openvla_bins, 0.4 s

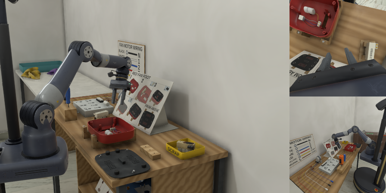R -150 31 1782, -15 98 -13, -90 -8 43, 46. Base. Camera 617, 0 -97 -25

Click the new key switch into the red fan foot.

79 120 184 135 176 141 106 128 128 128
